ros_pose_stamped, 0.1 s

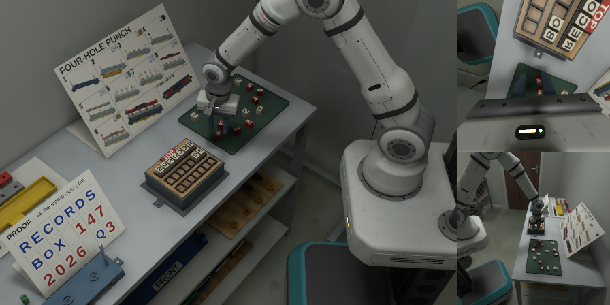R 516 -176 863, 0 0 -100, 99 -14 0, 30. Base. Camera 440 863 1948, 3 -66 -75, -100 -5 1
pose: {position: {x: 0.5164, y: -0.1757, z: 0.8634}, orientation: {x: -0.755, y: -0.656, z: -0.003, w: 0.000}}
gripper: {position: 0.0298}
base: {forward: 0.0000, left: 0.0000, turn_left: 0.000}

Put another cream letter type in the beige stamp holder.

pose: {position: {x: 0.4784, y: -0.2297, z: 0.8511}, orientation: {x: -0.606, y: -0.796, z: 0.003, w: 0.000}}
base: {forward: -0.0003, left: 0.0000, turn_left: 0.000}
